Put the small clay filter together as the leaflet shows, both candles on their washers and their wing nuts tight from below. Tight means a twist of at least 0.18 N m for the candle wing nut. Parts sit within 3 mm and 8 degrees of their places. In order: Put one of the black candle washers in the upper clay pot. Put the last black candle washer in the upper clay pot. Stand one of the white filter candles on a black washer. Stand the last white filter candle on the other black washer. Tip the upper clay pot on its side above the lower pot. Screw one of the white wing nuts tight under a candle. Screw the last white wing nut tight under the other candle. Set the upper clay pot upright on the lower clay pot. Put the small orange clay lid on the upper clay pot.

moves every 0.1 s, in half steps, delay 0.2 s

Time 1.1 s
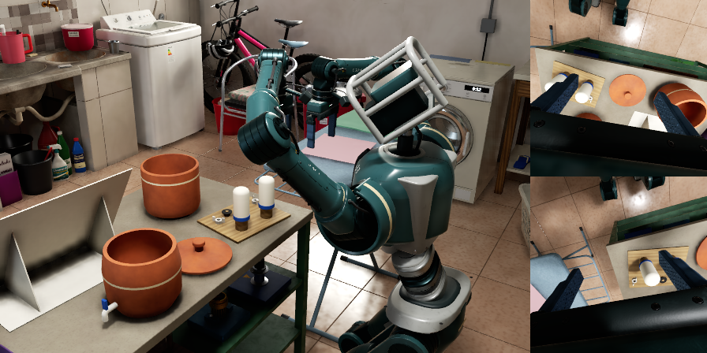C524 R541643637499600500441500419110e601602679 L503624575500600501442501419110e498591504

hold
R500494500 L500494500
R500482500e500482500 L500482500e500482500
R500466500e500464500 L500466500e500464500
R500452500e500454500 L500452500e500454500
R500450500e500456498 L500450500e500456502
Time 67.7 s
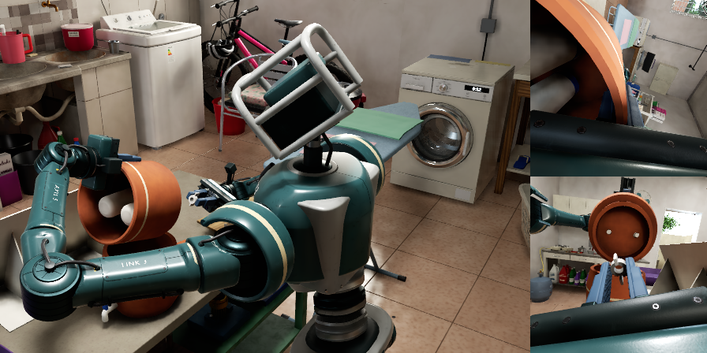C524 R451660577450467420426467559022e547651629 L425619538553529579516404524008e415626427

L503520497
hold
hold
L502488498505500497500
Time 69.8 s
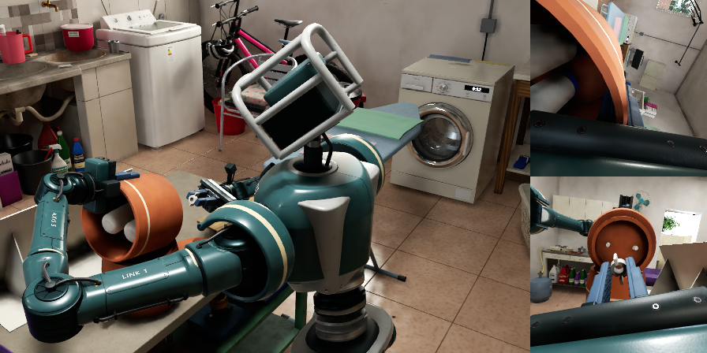C524 R451661577450467420426467559022e547651629 L424628538554523581513403519008e416632425

L502500498
L502500498
L502504500
L502508498
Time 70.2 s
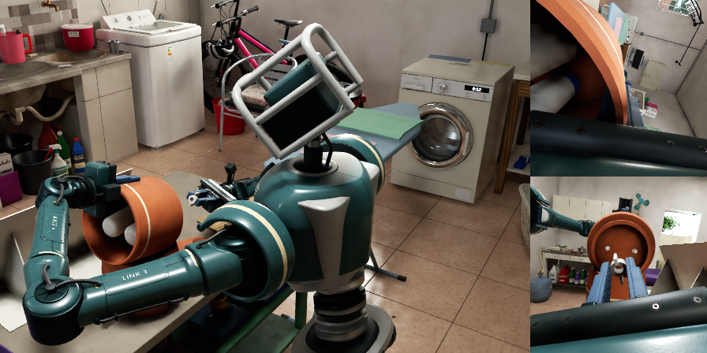C524 R451660577450467420426467559022e547651629 L424630538554523581513403519008e417633425

L500494498
hold
L502492498
hold
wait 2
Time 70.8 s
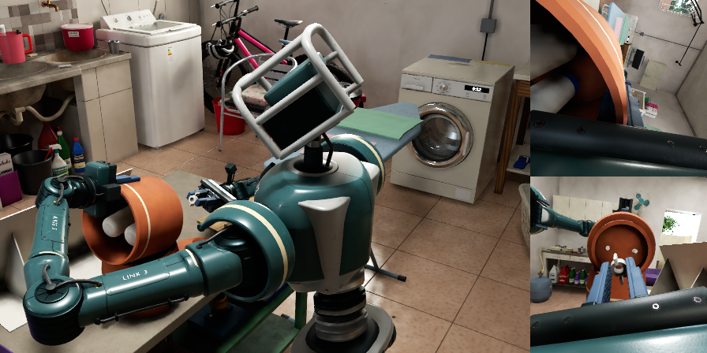C524 R451661577450467420426467559022e547651630 L424630538554523581513403519008e417633425

R498498482502500500500 L502494498
R495498460505502497500 L502502498502502500522
R492500434507502494500
R489502421509504494500 L501504496
R489502431509504496500 L491502486
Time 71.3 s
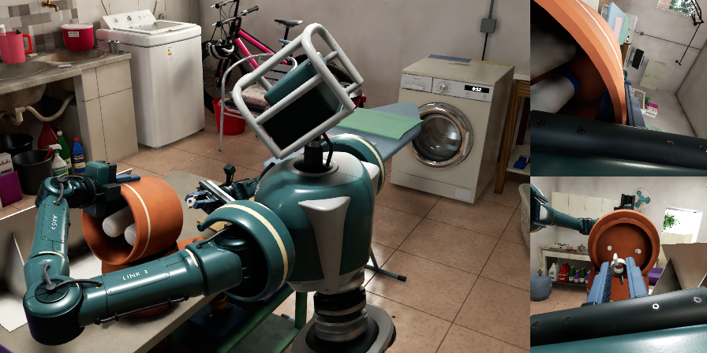C524 R450660569449470419426467559022e547651629 L424630538555523581513403518020e417633425

R491500451507502496500e485500499 L480496474
R496500472e488496501 L468488456
L458484442
L455480436
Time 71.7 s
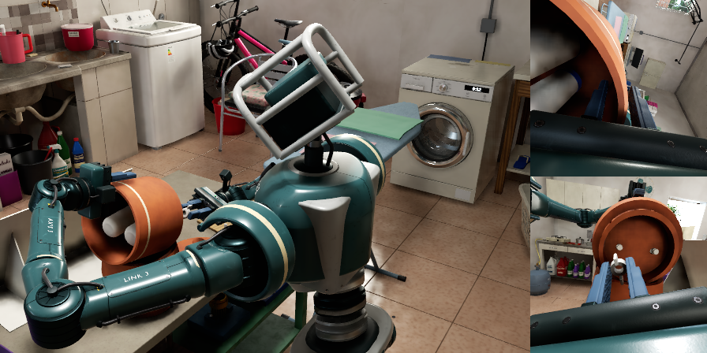C524 R448661558447476419426466559022e544652629 L421629532555522581513402518030e418633421

L460488437501500504519
L474524438512504518500
L491564442524510536524
L508590453528512543500
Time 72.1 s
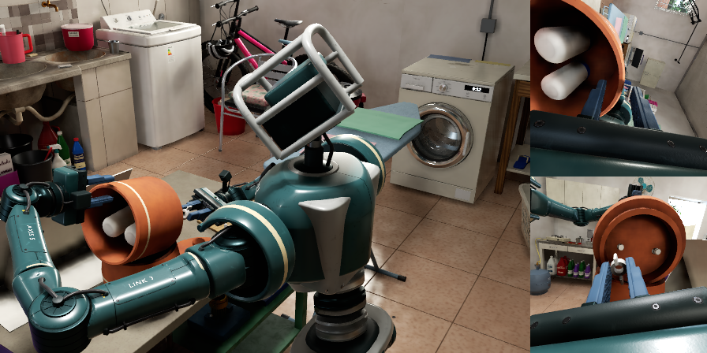C524 R448661558447476419426466558022e544652629 L412628519554523581519403515045e423633414

R500498500 L516594462528512543500
L519580473522510536500
L515558482516506527500
L508530492509504514500
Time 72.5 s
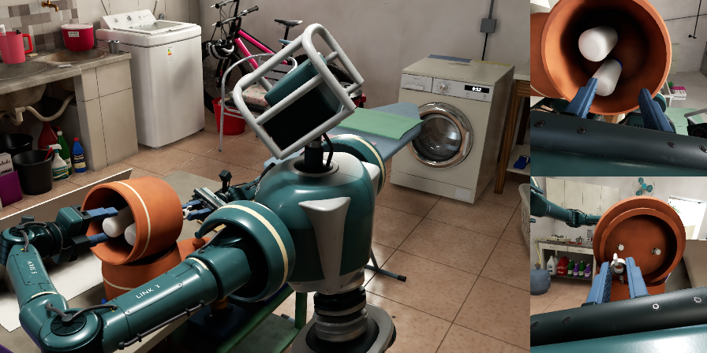C524 R448661558447476419426466558022e544652629 L415647510554524581547412494060e430635406

L503510497
L500502500
hold
hold
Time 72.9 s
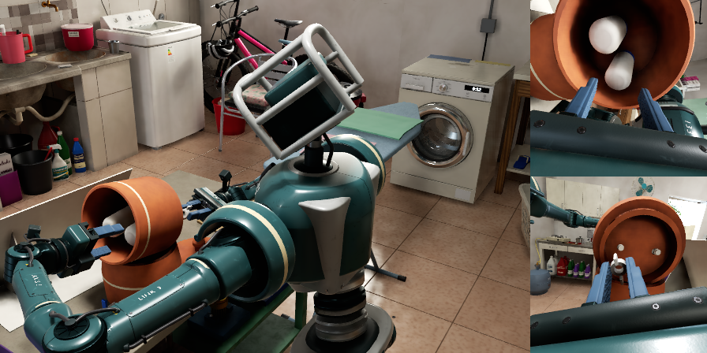C524 R448661558447476419426466558022e544652629 L416651509554524581553416490060e431635405

hold
R498500500
R498502502
hold
R500500500
hold
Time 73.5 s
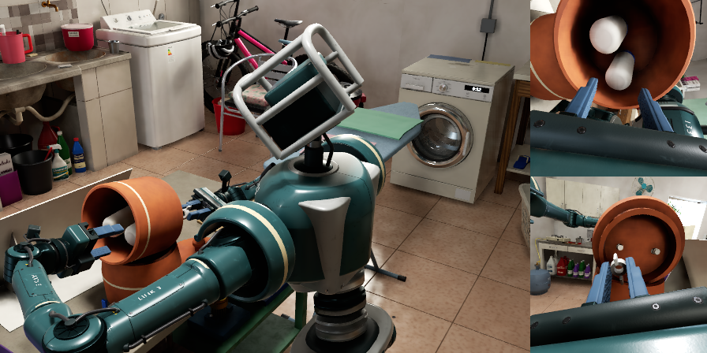C524 R448661558447476419426466559022e543652629 L416651509554524581553416490060e431635405

hold
L505500503503502495500
L510500508508504490500
L516502515511506485500
L521504520511506483500e487508515
L525508529508504488500
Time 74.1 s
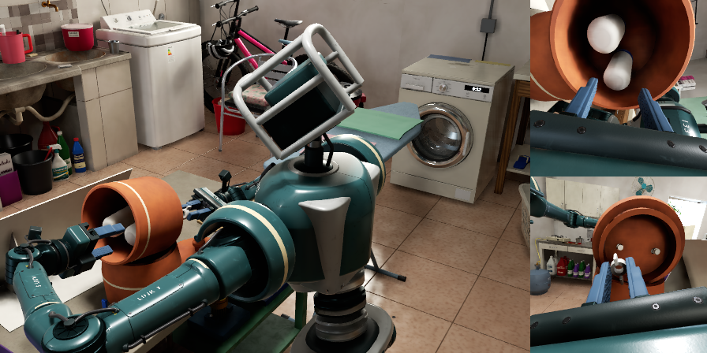C524 R448661558447476419426466558022e543652629 L417651510556518581548414486060e429637407

L529510539
L530514545
L528512543500500500500
L522510534
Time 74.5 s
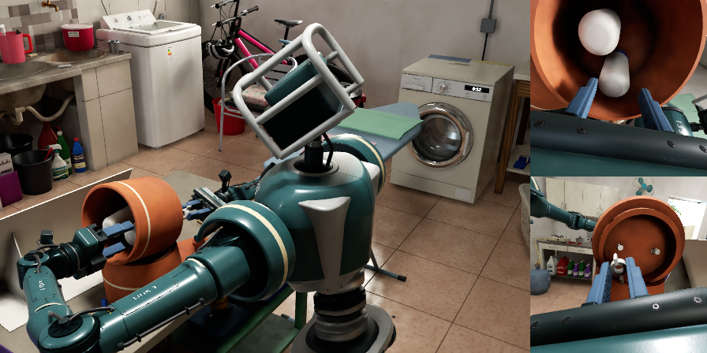C524 R448661558447476419426466558022e543652629 L422652516560511580542411481060e427638409

L515508523
L509504512
hold
L500500500
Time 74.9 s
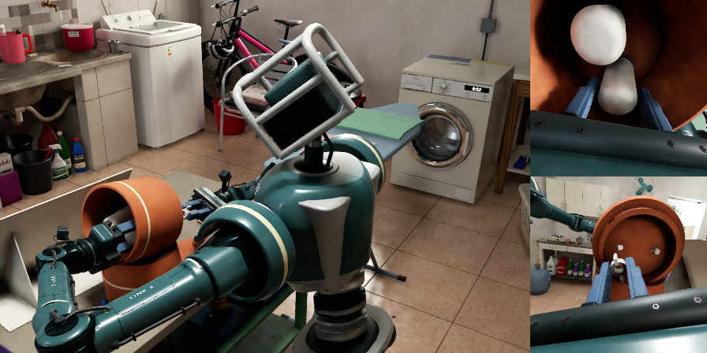C524 R448661558447476419426466558022e543652629 L427655524560511580542411481060e425641413

L500500500500500500486
hold
hold
hold
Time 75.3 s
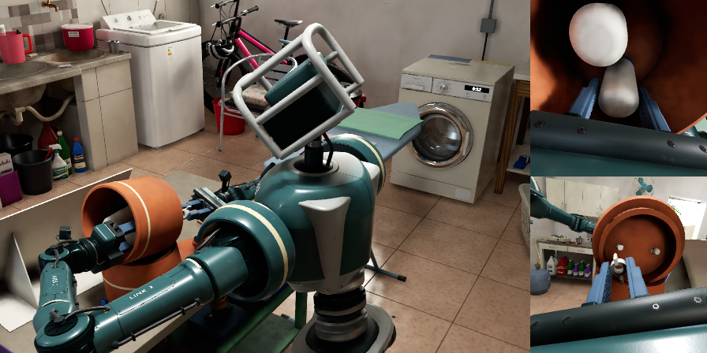C524 R448661558447476419426466558022e543652629 L427655524560511580542411481050e425641413

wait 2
L498494502497498503500
L497490507493494508500
L496486509492492508500
L496486509490494508500
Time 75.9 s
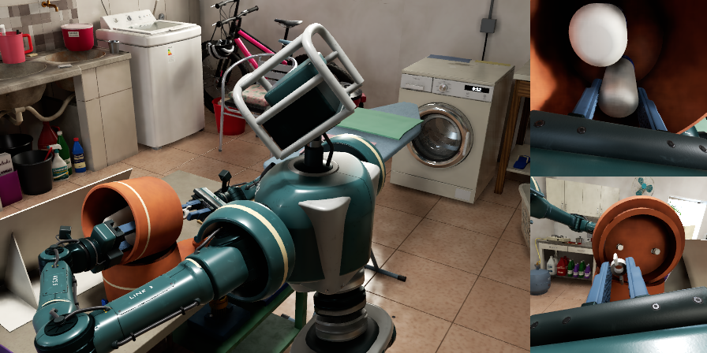C524 R448661558447476419426466558022e543652629 L427654524559513580543412483049e425640413

L496486509490494508500
L495488507492494508500
L497492505
hold
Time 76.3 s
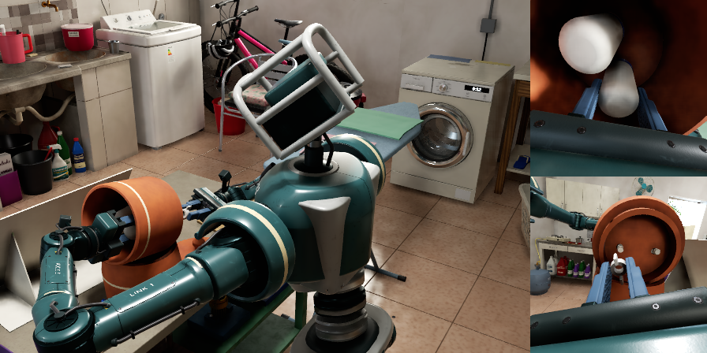C524 R448661558447476419426466558022e543652629 L426651526554523581550414491049e424638413

hold
hold
R494496491497498495500
R486492483494496489500
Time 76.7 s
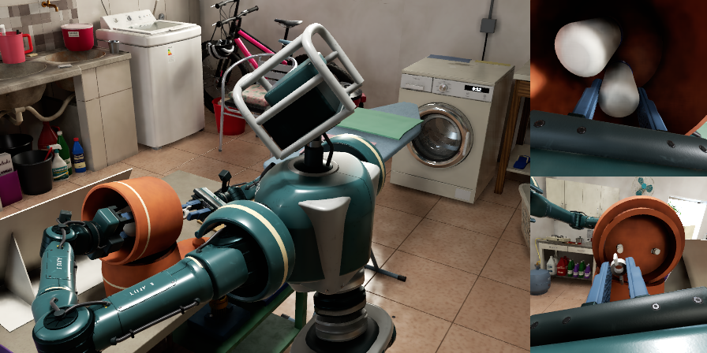C524 R448661558447476419426466558022e543652629 L426651527553524581551414493048e424637413

R477490470493496485500
R471488463493496485500 L500500500500498500500
R473488463496496491500
R479490470
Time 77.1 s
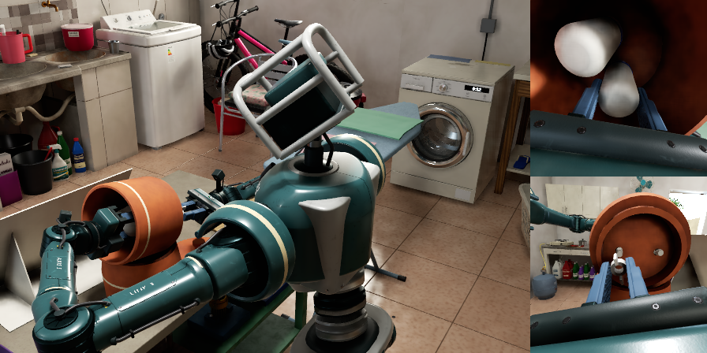C524 R443658552447476418422476557022e538652628 L426651527553524581551414493048e424637413

R488494482
hold
hold
hold
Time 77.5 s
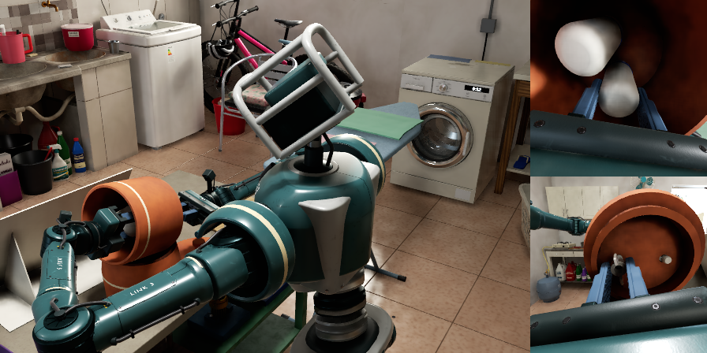C524 R440657548447477418421477557022e534653627 L426651526552524582551414493048e424637413

hold
R500500498
R499500494
R496498493
R496498493
R494498491
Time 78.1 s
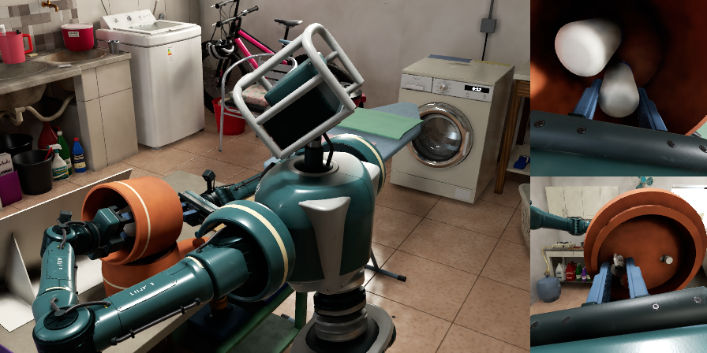C524 R440657547447477418421477557022e533653627 L426651526552524582551414493048e424637413

R494498491
R494498491
R496498491
R496498491
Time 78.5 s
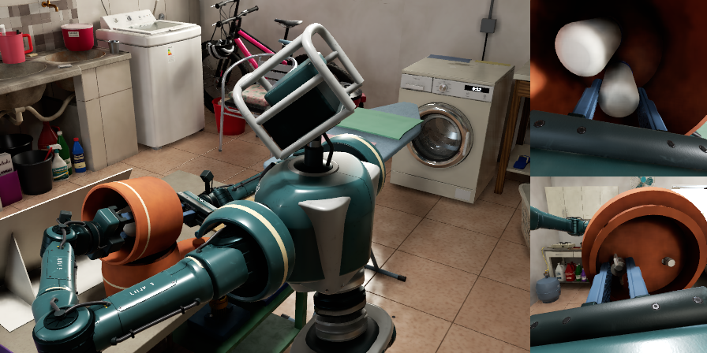C524 R439657546447477418421477557022e532654626 L426651526552524582551414493048e424637413

R496498493e492494500
R498500492
R502500500 L500500500500500500500
hold
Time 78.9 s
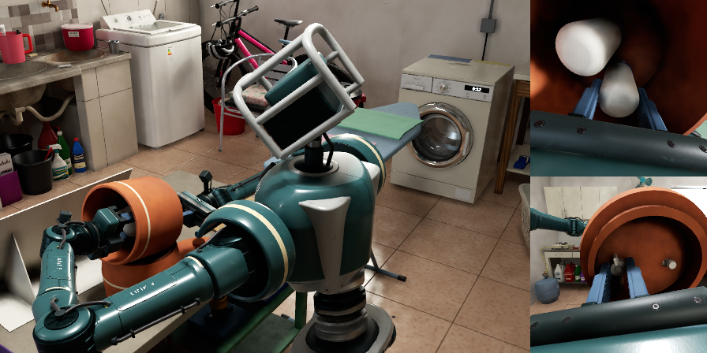C524 R438656545447476419421477558022e531654626 L426651526552525582551414493048e425637412

hold
L500500500
R500500500500500500500
hold
R502500500487494478500 L500500500506502509500
R502500498465484442500 L500500500518508525500
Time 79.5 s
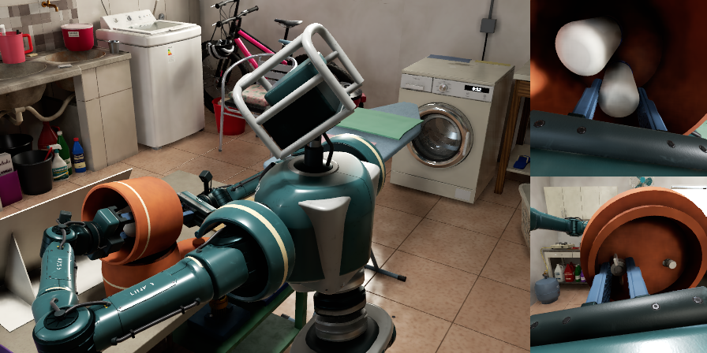C524 R438656545447476419421478558022e531654626 L426651526553524581551414493048e424637412

R500500498447476419500 L500500500525510538500
R500502498443474410500 L498500500527510541500
R500500500443474410500 L498500500527512541500
R500500500443476408500e484462503 L498500502527512541500
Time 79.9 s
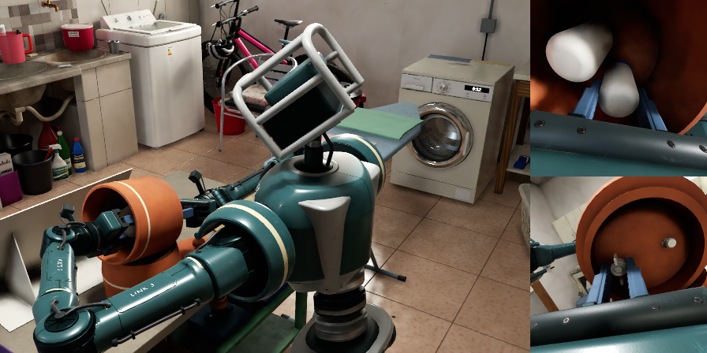C524 R438656545447476418418538542022e529649627 L426651526553524582568430477048e425638412

R500502500443476408500 L498500502527510541500
R500502498443474408500e482458502 L500500500527510541500
R500500498443474406500 L498500500528510543500
R500500500445476408500e484458500 L498498500528510543500
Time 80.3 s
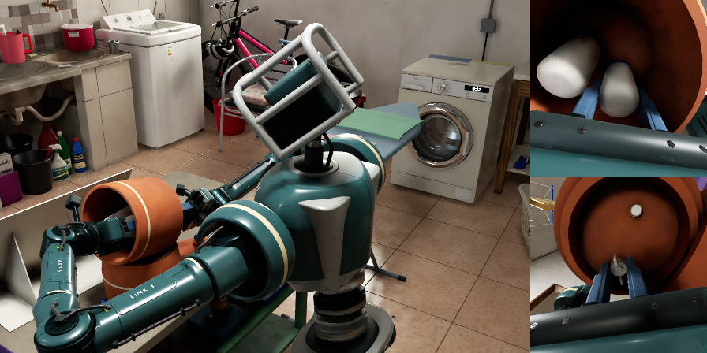C524 R438656545448476418459591499022e525641627 L426651526553524581582460458048e425640413

R500502500443476406500 L498498500528510543500e502500498
R500502500443476408500 L498500500527508541500
R500502500443474408500 L498498500527510541500
R500504500443474408500e484464493 L500500500527510541500
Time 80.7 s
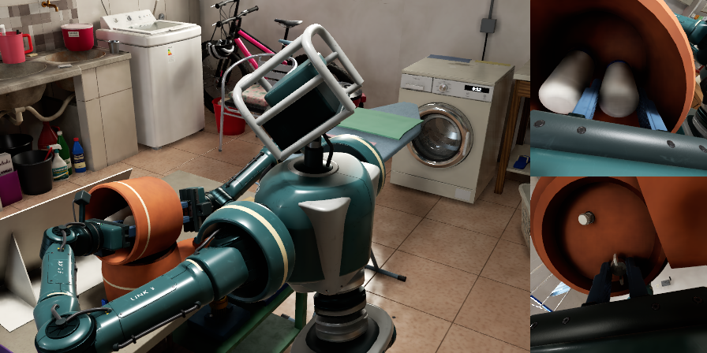C524 R438656545447476419526586457022e522634627 L426651526553524581584496446048e425641413

R500502500443474408500 L500498500527510541500
R502502500443474408500e491482496 L500498498527510541500
R502502500443474410500e498494498 L500498500527512541500
R502502500443474410500e498494498 L500498500527512541500e502502498
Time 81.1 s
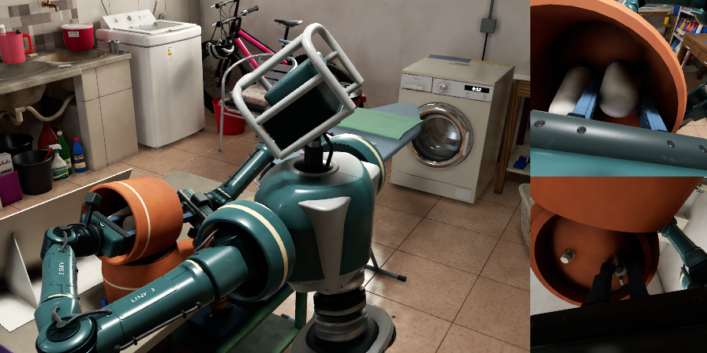C524 R438656544447476419577526442022e519629626 L426651526552524582575532443048e425642412

R500500500443474408500e500498500 L500498500527512541500
R500502500443474408500 L500498500527512541500
R500504500441474410500e500500502 L500500500527512539500
R500502500441474409500e502504502 L500498498527512539500
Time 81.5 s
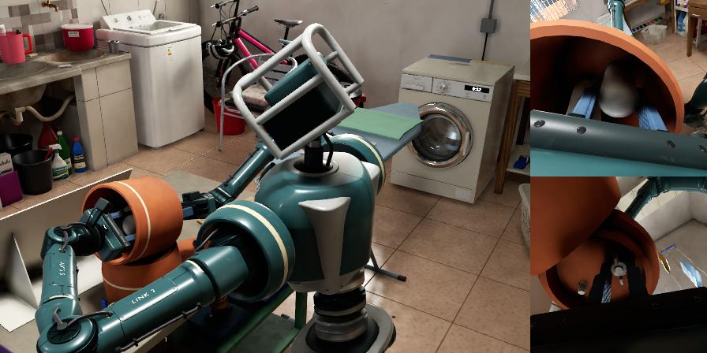C524 R438656544447477419581458459022e519629626 L426651526552524582558561446048e425642412

R500500502443476408500 L500498500529512541500
R500502502443476408500e502496502 L500498500529512541500
R500502500443476408500 L500496498527512541500
R500504502443476408500e502500502 L500498500527512541500
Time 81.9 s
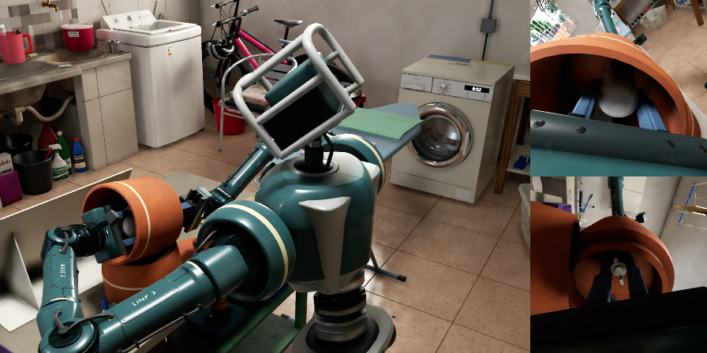C524 R438656544448476418530405509022e518628626 L426651526552523582527587458048e426644413

R500504502455482428500 L500498500521508532500
R500504502479490462500 L500498500511504514500
hold
R500504500
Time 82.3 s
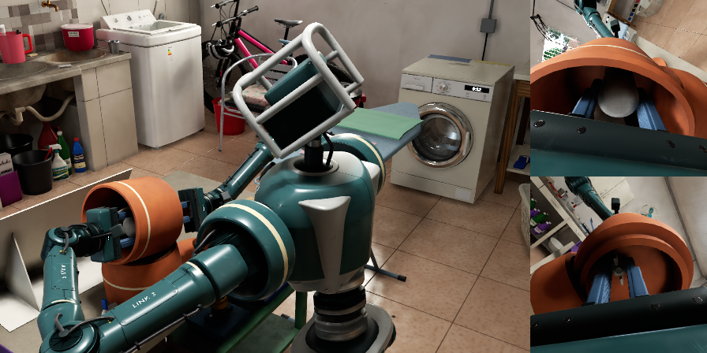C524 R438656544448476418480410540022e518628625 L426651526552524582504595470048e426645413

L500498498500500500500
R500500500500500500500
hold
L500498500
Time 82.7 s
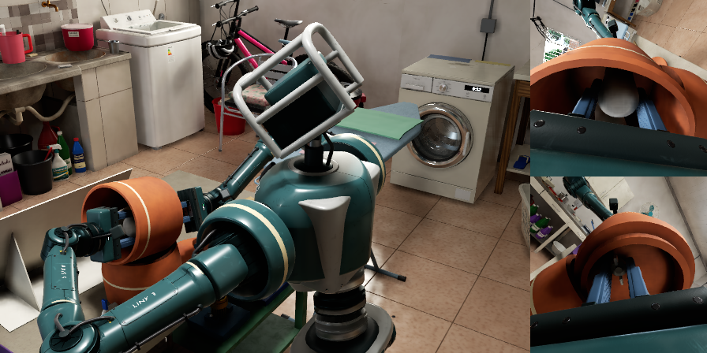C524 R438656544448475418479411540022e518628625 L426651526552524582504595470048e426645413

hold
R500500502500500500510
R500500500500500500507
hold
hold
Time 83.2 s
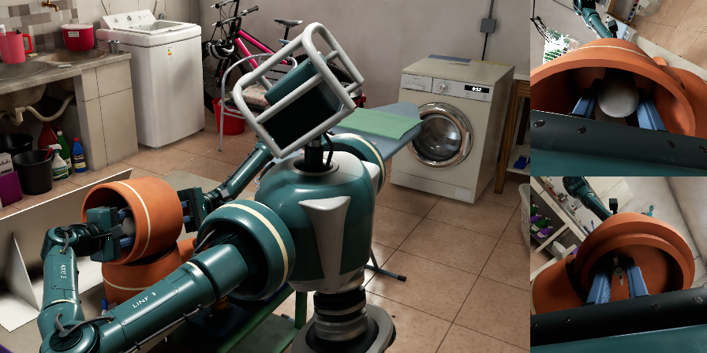C524 R438656544448475419479411540023e518628625 L426651526552524582504595470048e426645413

R503502503502500500500
R508506510 L500498500
R513508520502500500500e523508511
R515506521e529510512 L502496500502502500500
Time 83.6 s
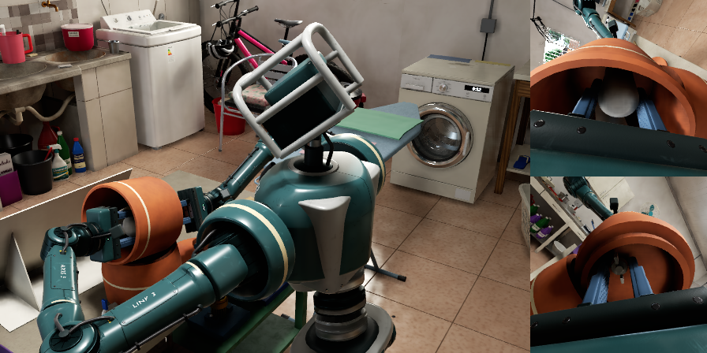C524 R439657545447476418479411540029e519628626 L426651526552524582504595470048e426645413

R513506520509504512500e523512509 L502498500493498485500
R506502509528512545500 L500498500469488452500
R501500504546520572500 L500498498448478423500
R500500500553522583500 L500498500442474412500
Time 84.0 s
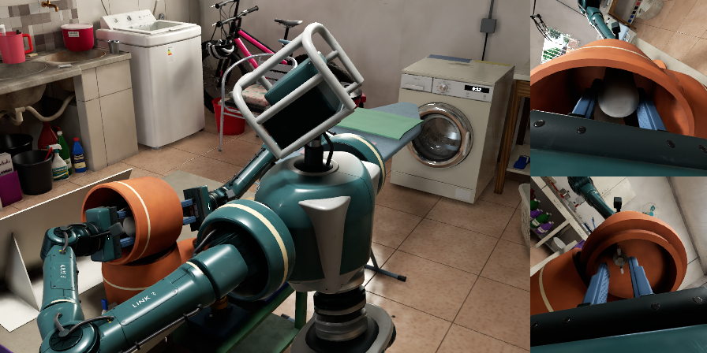C524 R441658549447477418493405531029e524631628 L426651526553523582520590461048e426645413

R500500500553522583500 L500500500442474412500
R500500500553522585500e511522502 L500500500441476410500
R500500500555524584500 L502500500441474409500
R500498500555522582500 L502500500441474410500
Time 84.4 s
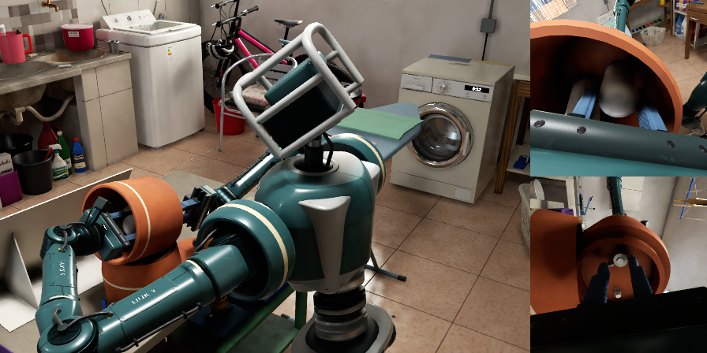C524 R441658549447477418546411495029e527636629 L426651526552524582568545443048e425643412

R500498500553522583500 L502498500441474410500
R500500500553522585500 L500498500441474410500e498484500
R500500500553522585500 L500498500442476412500
R500500500553524583500 L500498500442476412500
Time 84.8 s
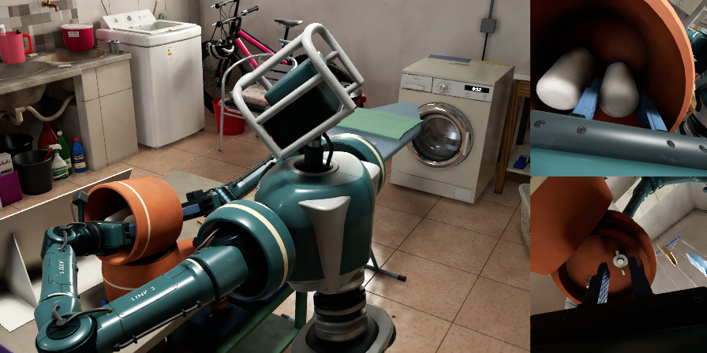C524 R441658549447477418583464457029e530642629 L427651526552524582584468456048e425640412

R500500500553524583500 L500500500441474410500
R500498500553522585500e511528495 L502500500441474410500
R500498500553522583500 L502498500442474412500
R500498500553524583500 L500498500442476412500
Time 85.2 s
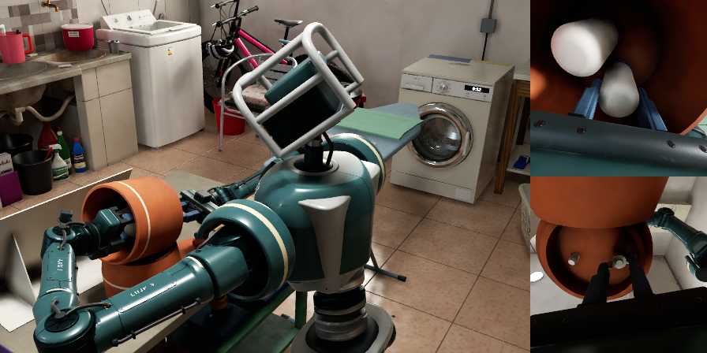C524 R441658549447477418574536442029e533649628 L427651526552524582546411496048e425638412

R502498500553524583500 L500498500441476410500
R502498500553524585500e510528492 L500498500441474410500
R500500500553524585500 L500498500441474410500
R500500500555524584500 L500498500441474409500
